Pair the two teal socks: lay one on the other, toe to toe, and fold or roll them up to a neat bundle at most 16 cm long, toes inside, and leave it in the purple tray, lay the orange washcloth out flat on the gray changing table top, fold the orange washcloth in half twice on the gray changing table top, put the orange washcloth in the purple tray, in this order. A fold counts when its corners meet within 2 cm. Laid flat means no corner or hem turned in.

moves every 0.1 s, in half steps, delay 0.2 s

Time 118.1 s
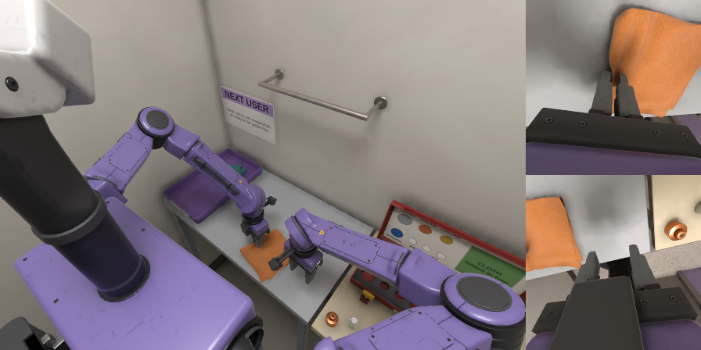C543 R515689341500600500561500421046e567608281 L482710382503600494559494419022e420599401

R515498481500562500500e510516465 L498470498506486504500e502478496
R519496479500574500500 L496450494506472506503
R519498477500582500500 L497446490504450506500
R517498479500582500500 L499452484504430504500
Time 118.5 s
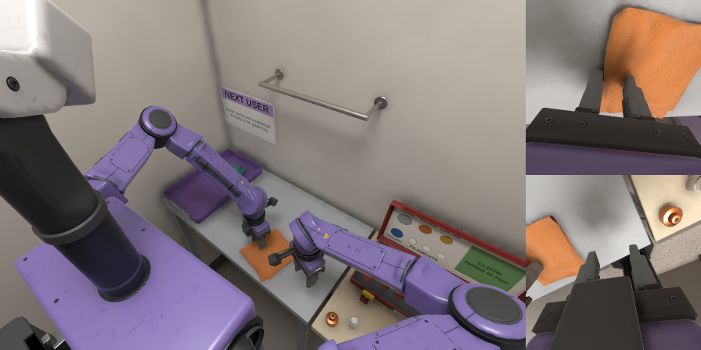C543 R517689339500600500534500406046e568610276 L481707381501600498563497422034e421596400

R513498481500574500500 L501468482502416504500
R513498483500568500500 L501478480502410502500e523462481
R511498487500562500500 L505486480500408502500
R509498488500560500500 L503490480500408500503
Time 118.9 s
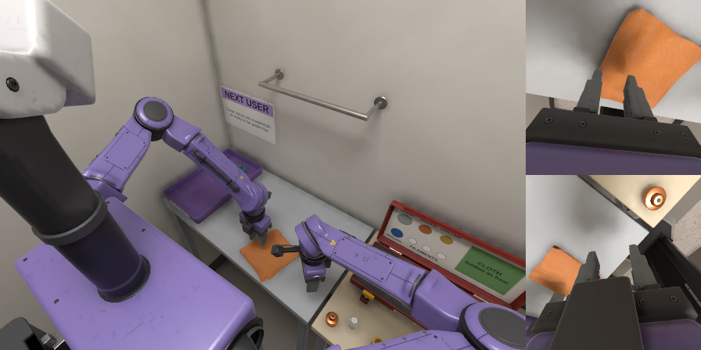C543 R520689335500600500493500400046e569612271 L481700379500600500589500453034e423588398

R507498490500558500500 L505492480500408500500
R507498488500558500500 L505492478500406500500
R507498490500558500500e501514480 L505494478500406500500e531470472
R507498490500558500500e501516480 L505494476500406500500e529470473
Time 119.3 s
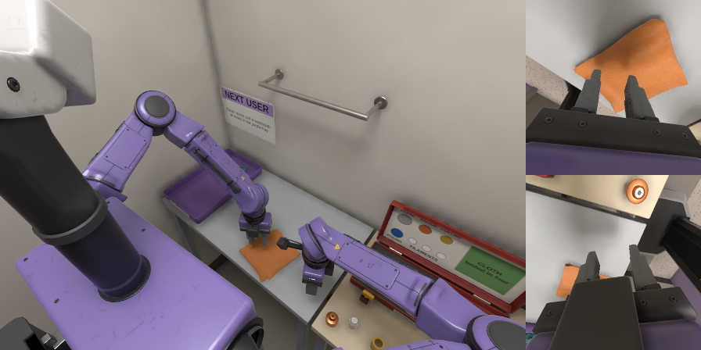C543 R521689334500600500465500406046e570613268 L482699376500600500600500495037e428583394

R507498490500560500500 L505496476500408500500
R505498490500560500500 L505496474500408500500
R505498490500560500500 L505498472500408500500
R506498492500560500497 L504500470500406500500
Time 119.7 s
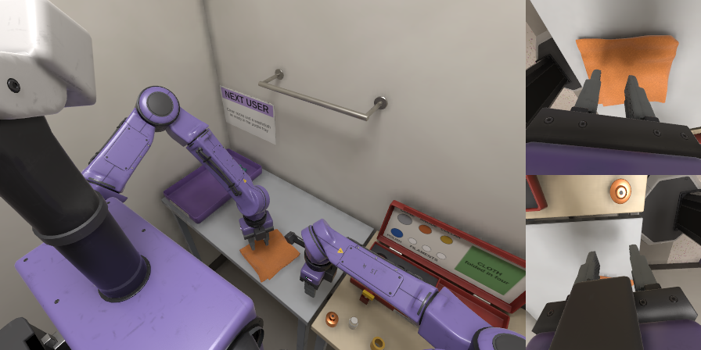C543 R522688332499600500437500422046e570615265 L483698372501600500590500544037e433578389

R504498494500558500500 L504502470500406500500
R504498494500558500500 L504504468500406500500e544476450
R502500494500558500500 L506506468500408500500e543480448
R502498496500558500500 L506506468500408500500e543482446
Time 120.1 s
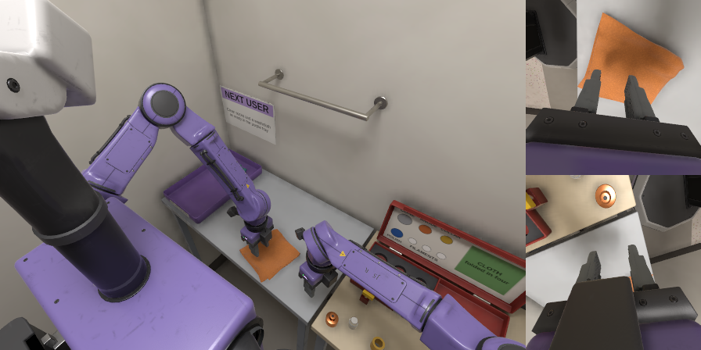C543 R523688331499600500416500446043e570616263 L484698368501600500557499582037e440573381

R500498496500558500500 L506506468498408500500e543482440
R500498496500556500500 L504508468498406500500e543484438
R500498496500556500497 L506508466500408500500e541486436
R500498496500558498500 L506508466500408500500
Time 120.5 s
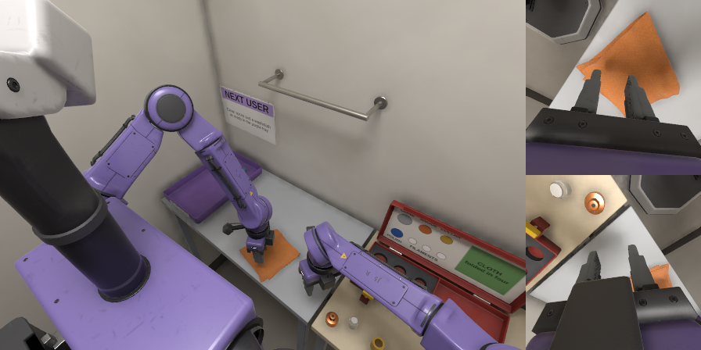C543 R523688330500600501403500475043e570618261 L485699362501600500511500599037e447570372

R500498496500558500500 L506508466500408500500e533494442
R500498496500556500500 L504508466500412500500e526498457
R500498496500542500500 L503506476500434500500e515500475
hold
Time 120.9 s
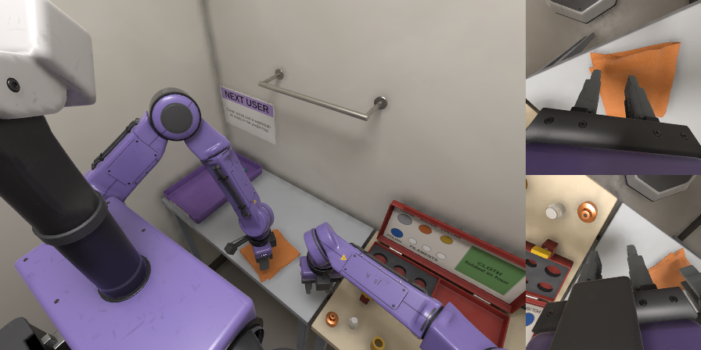C543 R523687329500600501400500510040e570619260 L486700356500600500456500590037e452569363

R500500500
L500500498
hold
hold
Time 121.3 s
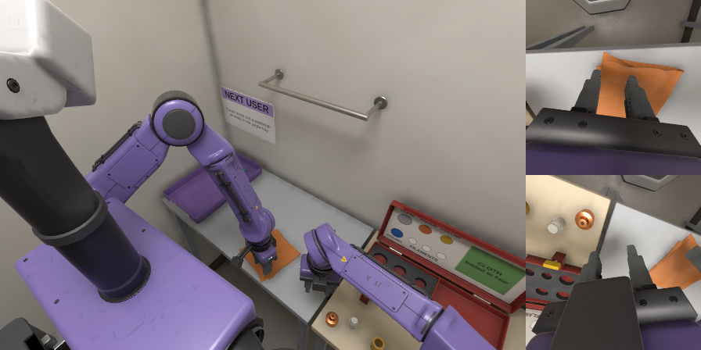C543 R523687329500600501402500521040e570620260 L486701355500600500442500581037e453569361

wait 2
L502524506500498500497e509522512
L505546510500494500500e517544521
L505560510e521556525
L502558506500496500496e517552523
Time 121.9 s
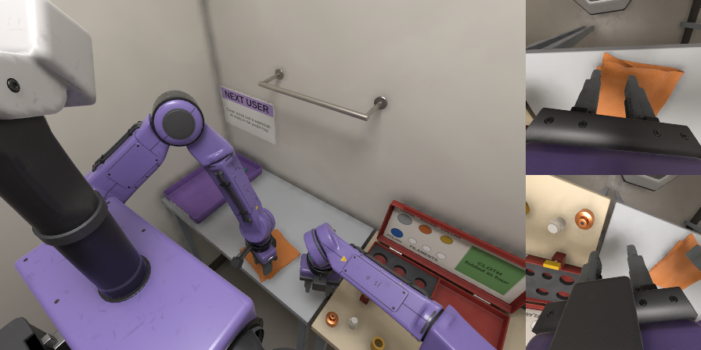C543 R523687329500600501402500520040e570620260 L486702355500600500441500581034e454571363

L502540502e511538517
L500524500500500500493e505524514
L498510502e499512514
L496504502500500500490e495506514
